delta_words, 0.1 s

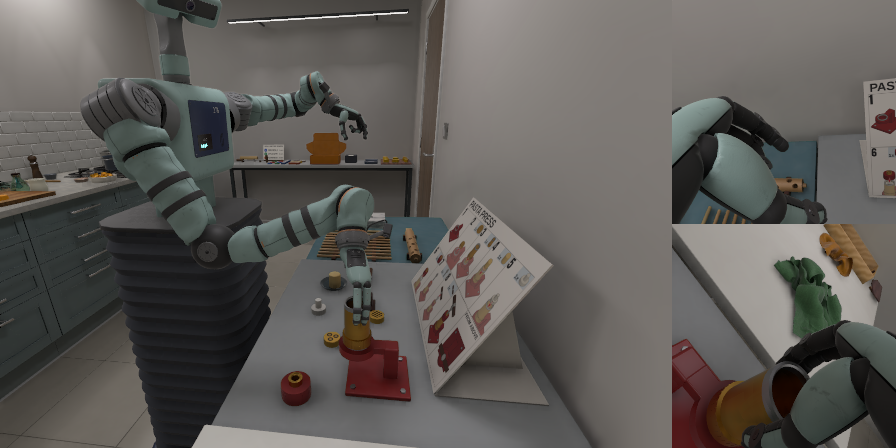R 39 346 529, -3 100 0, 3 0 -100, 52, tips 13 7 104, 18 71 105, 3 72 105. L 59 59 1030, 19 87 -46, -92 0 -39, 34, tips 13 -7 105, 13 -71 105, 5 -36 62. Base. Camera 499, -1 32 95, 100 2 0

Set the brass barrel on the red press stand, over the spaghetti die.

R left 1 ccw 23 tipright 1 open 3t500499500i500502500m501502500 L right 0 tipaway 0t500500500i500500500m500500499 B500500500
